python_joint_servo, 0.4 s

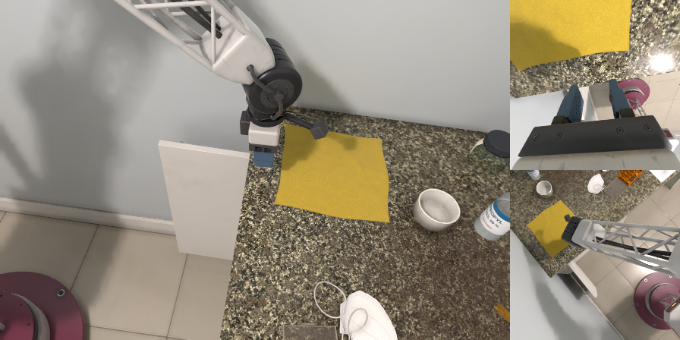R joints -22 20 16 100 -3 40 25, 799 310 881, 8 0 -100, -3 -100 0, 44. Camera 793 -190 1459, -1 61 -79, 99 12 7
arm.servo_j([-0.386, 0.351, 0.284, 1.737, -0.044, 0.700, 0.444])
arm.gripper.move(0.044)

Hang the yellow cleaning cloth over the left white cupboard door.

arm.servo_j([-0.311, 0.467, 0.246, 1.580, -0.009, 0.827, 0.348])
